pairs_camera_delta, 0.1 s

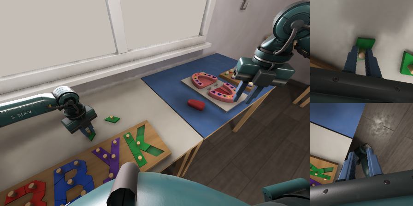R 282 -14 383, 0 72 69, 93 24 -26, 24. L -300 133 541, -1 73 68, 59 -54 59, 17. Base. Camera 489, 0 -73 -69

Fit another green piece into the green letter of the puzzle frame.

R: rotation rx=+0.0 ry=+0.1 rz=+0.0 | L: position x=+0 y=+0 z=+0 grip=-17 | base forward=+0 left=+0 turn_left=+0.0
